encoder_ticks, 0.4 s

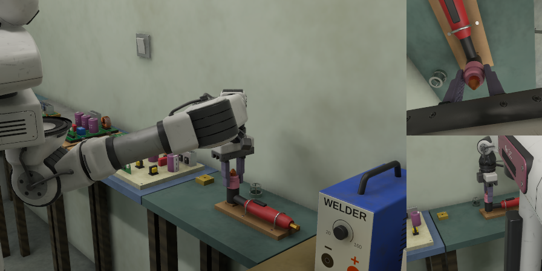R joints 32 108 -98 96 -72 81 142, 750 147 905, 0 0 -100, -99 -16 0, 35. Torso joints 587. Camera 139 -1044 1467, 38 87 -31, 91 -41 -2
2409,3281,934,3142,1224,2965,3667,35,587

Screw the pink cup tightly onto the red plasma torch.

2409,3282,933,3141,1225,2965,3673,53,587
